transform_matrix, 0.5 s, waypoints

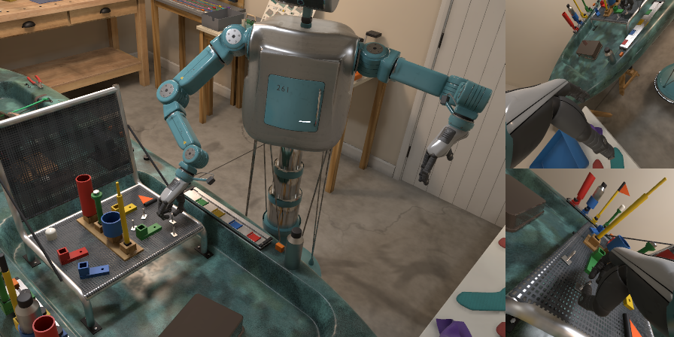R 499 -323 28, 12 -1 -99, 83 -56 10, 7, tips 17 32 106, 18 63 107, 6 44 74. L 431 460 355, -23 20 -95, -73 61 31, 96, tips 15 12 123, 21 -106 124, 4 -106 125. Base. Camera 1650 159 1066, -82 -15 -55, -23 97 6
right matrix: 0.553 0.825 0.116 0.499 0.832 -0.555 -0.013 -0.323 0.053 0.104 -0.993 0.028; gripper: 0.007; thumb: 0.017 0.032 0.106; index: 0.018 0.063 0.107; middle: 0.006 0.044 0.074
left matrix: -0.644 -0.729 -0.232 0.431 -0.765 0.613 0.198 0.460 -0.002 0.305 -0.952 0.355; gripper: 0.096; thumb: 0.015 0.012 0.123; index: 0.021 -0.106 0.124; middle: 0.004 -0.106 0.125
base: 0.000 0.000 0.000

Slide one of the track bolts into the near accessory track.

right matrix: 0.553 0.825 0.117 0.499 0.831 -0.556 -0.014 -0.322 0.053 0.105 -0.993 0.022; gripper: 0.004; thumb: 0.017 0.035 0.106; index: 0.018 0.061 0.107
left matrix: -0.644 -0.728 -0.232 0.431 -0.765 0.613 0.198 0.460 -0.002 0.305 -0.952 0.355
